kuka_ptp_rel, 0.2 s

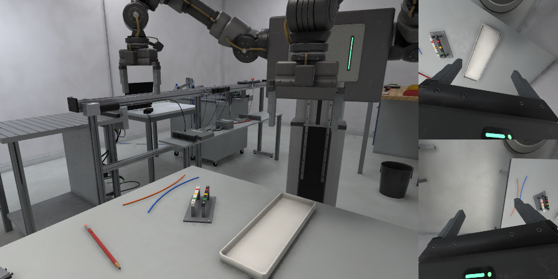R joints -18 127 11 114 -65 27 129, 402 -511 1063, 0 0 -100, 0 100 0, 110. L joints 130 -13 -138 88 -32 40 -165, 527 -15 1022, 0 0 -100, 0 100 0, 110. Torso joints 720. Camera 1096 30 1135, -88 -39 -26, -40 91 0

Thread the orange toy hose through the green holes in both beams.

R: PTP_REL {A1 -0.23, A2 0.22, A3 0.23, A4 0.04, A5 0.09, A6 0.05, A7 0.27}
L: PTP_REL {A1 -0.08, A2 0.17, A3 -0.11, A4 0.02, A5 0.07, A6 -0.04, A7 -0.14}
